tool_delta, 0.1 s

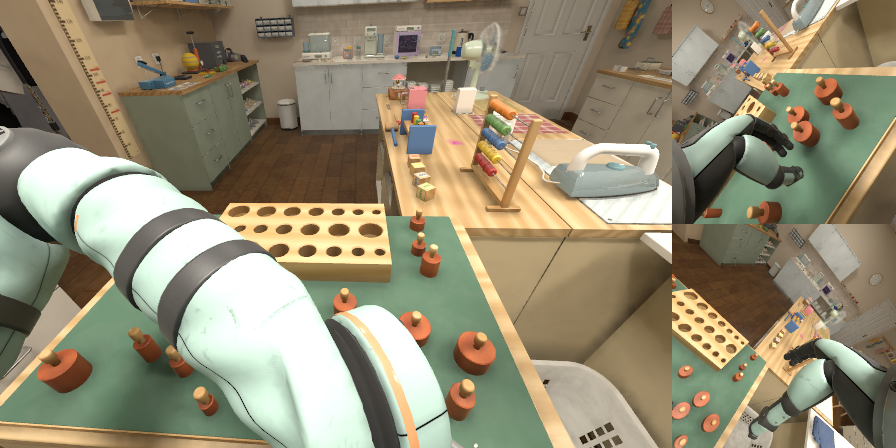R 138 -24 210, 0 100 0, 12 0 99, 81, tips 13 -10 103, 18 89 104, 3 90 105. L 39 321 144, 0 100 0, -28 0 -96, 23, tips 13 -21 105, 20 -57 105, 6 -57 105. Base. Head 7 20. Camera 409, -2 60 80, 100 4 0

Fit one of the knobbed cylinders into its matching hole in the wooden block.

R500500500500500500500 L505488490500500506499t500500499i500500499m500500500 B500500500 E499500
